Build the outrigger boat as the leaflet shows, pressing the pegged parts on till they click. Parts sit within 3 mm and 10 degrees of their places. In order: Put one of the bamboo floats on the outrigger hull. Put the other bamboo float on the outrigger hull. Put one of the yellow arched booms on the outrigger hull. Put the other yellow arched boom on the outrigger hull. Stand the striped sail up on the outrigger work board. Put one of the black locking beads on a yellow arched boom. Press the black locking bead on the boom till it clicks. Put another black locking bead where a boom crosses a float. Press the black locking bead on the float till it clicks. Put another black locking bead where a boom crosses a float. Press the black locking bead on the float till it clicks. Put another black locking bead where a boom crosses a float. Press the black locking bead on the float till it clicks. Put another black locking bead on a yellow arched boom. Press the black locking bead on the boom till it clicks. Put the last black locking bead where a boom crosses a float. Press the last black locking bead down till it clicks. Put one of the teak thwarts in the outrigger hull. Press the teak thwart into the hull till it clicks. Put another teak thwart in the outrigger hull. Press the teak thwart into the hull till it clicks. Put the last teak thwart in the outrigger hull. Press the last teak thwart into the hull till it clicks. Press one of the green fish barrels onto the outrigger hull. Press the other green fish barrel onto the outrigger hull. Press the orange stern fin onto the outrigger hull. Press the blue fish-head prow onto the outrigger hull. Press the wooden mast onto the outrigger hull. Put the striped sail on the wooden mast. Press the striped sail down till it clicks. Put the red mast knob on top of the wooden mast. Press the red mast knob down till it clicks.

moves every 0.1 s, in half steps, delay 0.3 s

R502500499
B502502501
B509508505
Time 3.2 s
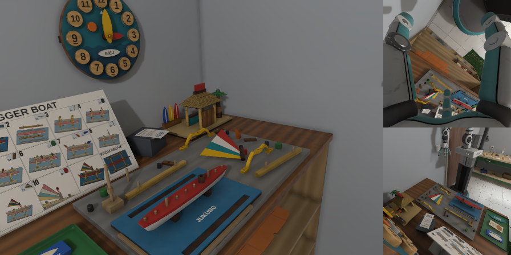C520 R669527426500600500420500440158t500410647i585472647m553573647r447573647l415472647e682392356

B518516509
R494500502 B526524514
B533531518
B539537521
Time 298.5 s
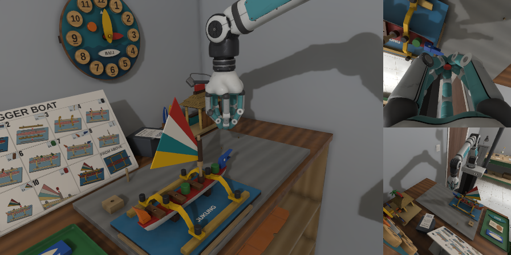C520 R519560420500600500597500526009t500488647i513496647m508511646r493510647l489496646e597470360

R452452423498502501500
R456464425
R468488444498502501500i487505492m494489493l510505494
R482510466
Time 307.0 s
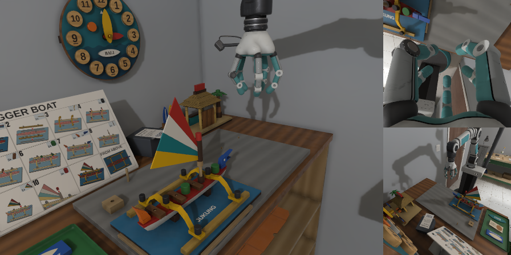C520 R541538426500600500597500523060t500462647i536488646m523531647r478530646l464489647e612459355

hold
hold
hold
hold
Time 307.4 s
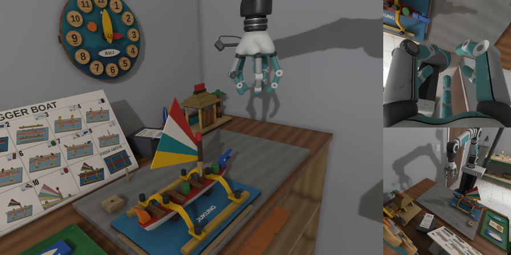C520 R541538426500600500597500523060t500462647i536488646m523531647r478530646l464489647e612459355

hold
hold
hold
hold
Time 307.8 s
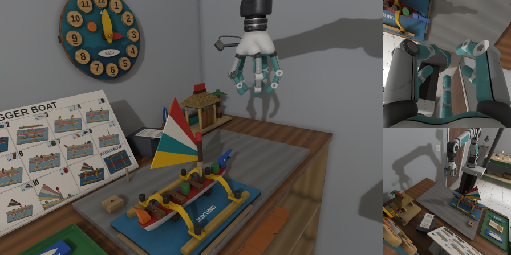C520 R541538426500600500597500523060t500462647i536488646m523531647r478530646l464489647e612459355

done
